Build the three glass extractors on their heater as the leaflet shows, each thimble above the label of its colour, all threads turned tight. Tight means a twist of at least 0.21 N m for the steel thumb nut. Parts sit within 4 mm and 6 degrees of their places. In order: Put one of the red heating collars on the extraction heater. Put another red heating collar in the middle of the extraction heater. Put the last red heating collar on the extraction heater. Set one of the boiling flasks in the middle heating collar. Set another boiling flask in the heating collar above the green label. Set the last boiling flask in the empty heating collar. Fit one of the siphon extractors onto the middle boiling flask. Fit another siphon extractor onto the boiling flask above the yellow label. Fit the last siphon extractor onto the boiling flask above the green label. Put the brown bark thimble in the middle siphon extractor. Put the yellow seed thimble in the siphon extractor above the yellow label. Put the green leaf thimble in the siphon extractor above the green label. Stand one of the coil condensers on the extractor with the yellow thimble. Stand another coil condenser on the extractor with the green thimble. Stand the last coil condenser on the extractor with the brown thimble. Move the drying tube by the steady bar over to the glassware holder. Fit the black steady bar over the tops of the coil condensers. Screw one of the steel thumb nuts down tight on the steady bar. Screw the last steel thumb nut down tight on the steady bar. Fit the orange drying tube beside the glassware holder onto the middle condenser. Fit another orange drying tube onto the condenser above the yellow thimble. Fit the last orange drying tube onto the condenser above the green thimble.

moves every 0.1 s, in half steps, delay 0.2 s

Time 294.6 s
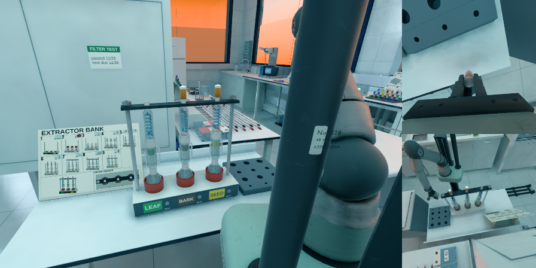C521 R589624414500600500600500501022e572478397

R446394494
R439396493
R438396491
R436396493499498499500
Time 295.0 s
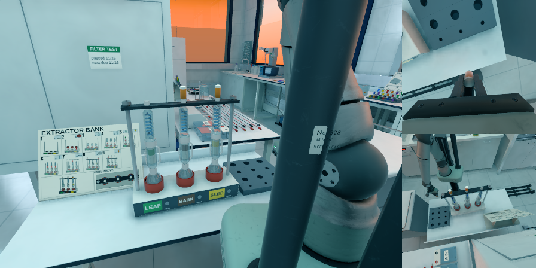C521 R581603413499600501600501502022e554465376

R435396494
R431400496
R429402497
R425404499
